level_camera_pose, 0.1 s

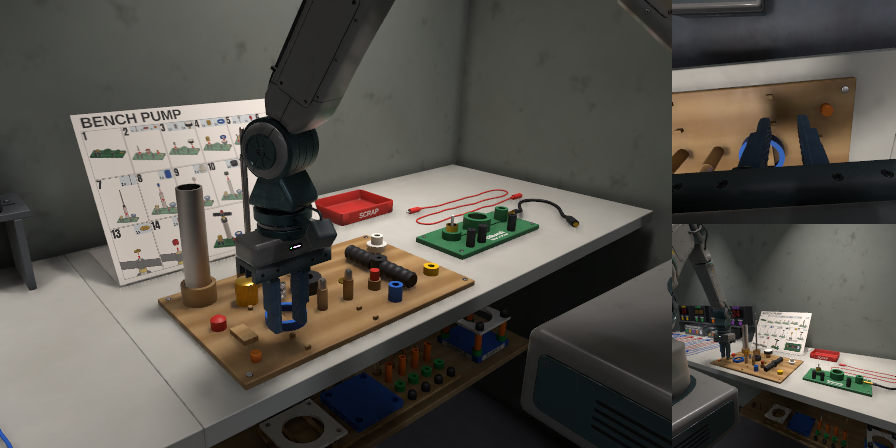R -63 344 591, 0 100 0, -78 0 -63, 27. Base. Camera 386, 0 34 94, 100 0 0
R484586398500600500422500437027 B500500500

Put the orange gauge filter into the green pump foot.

R477587391500600500422500437027
